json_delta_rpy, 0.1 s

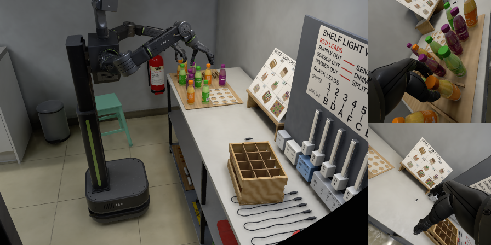R 500 -443 1252, 0 0 -100, 100 -1 0, 81, tips 13 -10 103, 18 89 104, 3 90 105, -11 90 102, -24 88 86. L 586 351 965, 0 0 -100, -76 64 1, 43, tips 12 -12 104, 20 -67 105, 6 -67 105, -8 -34 56, -18 -33 50. Base. Camera 62 -1834 1806, 21 83 -52, 97 -25 -1

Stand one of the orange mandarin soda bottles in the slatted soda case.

{"left": {"grip": 0.46, "thumb": {"thumb_x": -0.2, "thumb_y": -4.8, "thumb_z": 0.0}, "index": {"index_x": 0.0, "index_y": 4.8, "index_z": 0.0}, "middle": {"middle_x": 0.0, "middle_y": 4.0, "middle_z": 0.0}}}
